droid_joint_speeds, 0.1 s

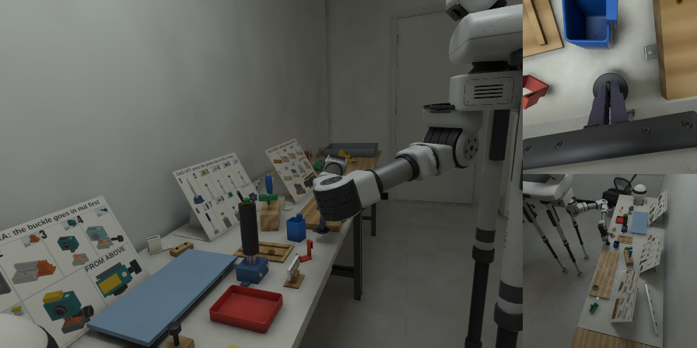R joints -52 78 100 135 118 90 -85, 610 -96 63, 23 0 -97, 3 -100 0, 5. Torso joints 658. Base. Camera 332 971 517, 41 -88 -23, -91 -41 -7

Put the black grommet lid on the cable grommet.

[0.91, -0.04, -0.25, -0.34, -0.11, 0.25, -0.49, 1.00, 0.000, 0.000, 0.000, 0.00]
